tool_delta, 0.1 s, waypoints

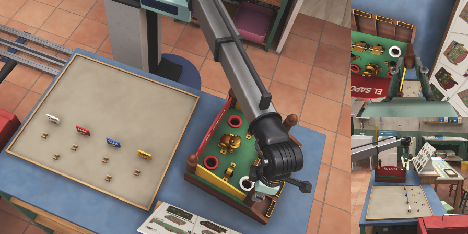R 270 956 321, 0 100 0, -26 0 -96, 25. Base. Camera 1147, 3 86 50, 100 -4 0

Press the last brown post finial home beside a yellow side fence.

R500500508500500500489 B500500500
